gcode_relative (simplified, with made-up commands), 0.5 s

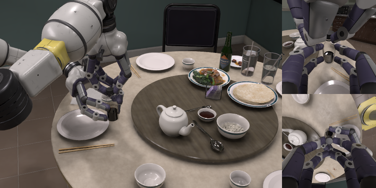R 794 -26 1007, 6 6 -100, -97 23 -5, 23, tips 30 -23 234, 29 25 234, -29 9 233, -29 -10 233. L 786 -53 913, 59 -75 -30, -79 -62 0, 38, tips 30 32 233, 29 -32 233, -29 -33 233, -29 33 234. Camera 776 -1160 1683, 10 84 -54, 99 -12 0

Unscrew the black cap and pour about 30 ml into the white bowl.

T1 G91 G1 X-18.2 Y-2.0 Z0.4 A-0.6 B2.3 C39.6 S7.4
T2 G91 G1 X0.0 Y0.1 Z0.0 A0.0 B0.0 C0.0 S23.3
